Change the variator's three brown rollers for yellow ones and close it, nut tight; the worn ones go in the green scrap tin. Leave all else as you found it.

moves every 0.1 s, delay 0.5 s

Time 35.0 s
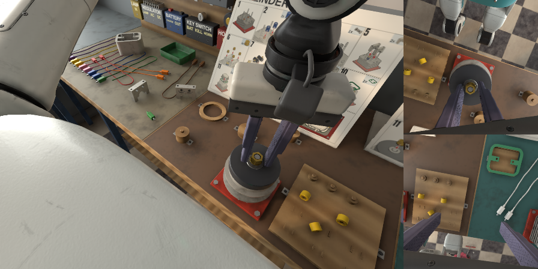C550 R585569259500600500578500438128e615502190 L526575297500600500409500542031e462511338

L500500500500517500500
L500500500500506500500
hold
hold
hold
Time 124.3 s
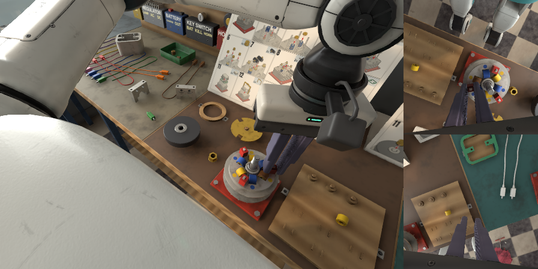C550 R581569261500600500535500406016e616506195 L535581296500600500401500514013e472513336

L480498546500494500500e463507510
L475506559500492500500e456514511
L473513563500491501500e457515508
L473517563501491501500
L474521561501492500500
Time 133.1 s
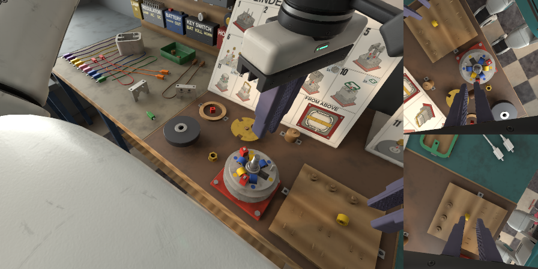C550 R569583275500600499448500415024e610501215 L525562311501600507411504454014e454505336

L480508562508503499500e475513500
L480509562507503500500e478514500
L480510563508503500500e482511499
L480512562508502500500e485511499
L480513562508502500500e487511499
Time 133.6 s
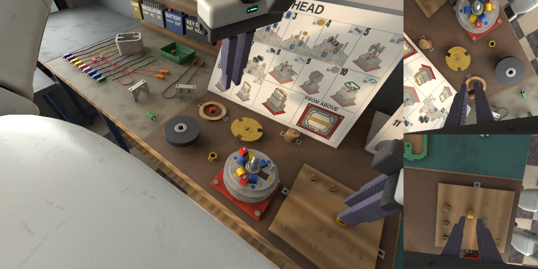C550 R568590277500600500433500426024e609502218 L514563345502598519409510459014e437512338

L480513562508503500500
L481514562508503500500
L481515561507503500500
L481517561507503500500
L482518561508503500500
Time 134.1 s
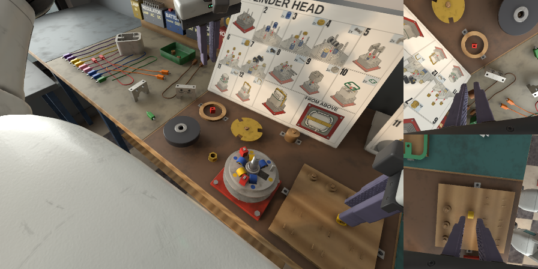C550 R568590277500600500433500426024e609502218 L502569379504595531407515466014e428519338

L482519560508502500500e510508504
L483520559508502500500e515507505
L485519552507503500500
L488518542506503500500
L494514528505502500500
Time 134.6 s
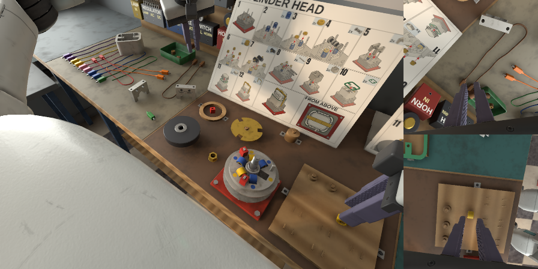C550 R568589277500600500433500426024e609502218 L491577412506591542406518473014e428525339

L498510517
L501505508502501500500
hold
hold
hold
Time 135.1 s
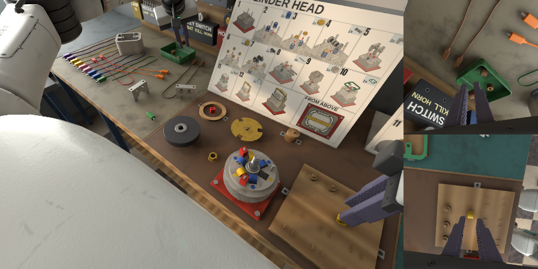C550 R568589277500600500433500426024e609502218 L481587439507586551404520479014e436530341

R500503501500501500500 L499502501
R500506501 L499506501
R500509501 L499511501
R500511500 L499514501
R500512500 L500514500
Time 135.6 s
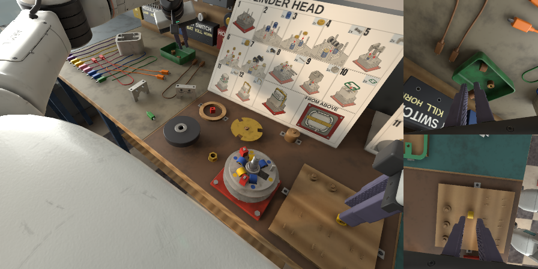C550 R568589277500600500433500426024e609502218 L481589442507585553404520481014e438531342

R500510500 L500512499
R500507500 L500509500
R500505500 L500506500
hold
hold
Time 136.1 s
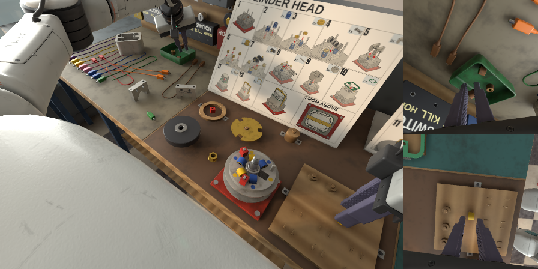C550 R568594278500600500432500427024e610504219 L481594442507585553404520481014e438534342

hold
R500500500500500500486 L500500500500500500507
hold
hold
hold
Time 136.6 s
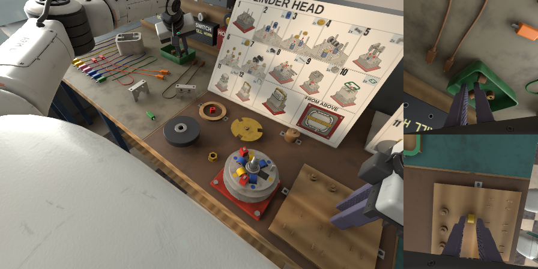C550 R568597278500600500432500427024e610505220 L481598442507585553404520481014e437535342

hold
hold
R500500500500500500497
R500498500500500500497 L500498500
R500496500500500500497 L500495500
R500491500500500500497 L500489500
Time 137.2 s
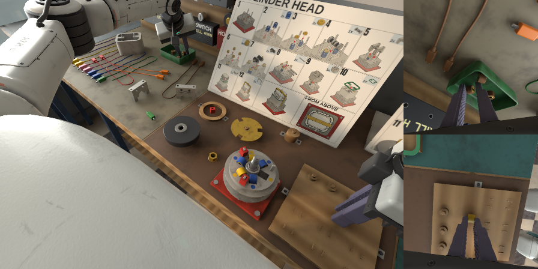C550 R568597278500600500432500427013e610505220 L481598442507585553404520481021e437535342

R500485500500500500506 L500483500
R497480502e496489497 L500480494498500500503
R492476504e492487502 L501483481496500501500
R481471509500499500500e487485509 L505485466494500501500
R469466514500498500500e480482518 L509488451491501502500
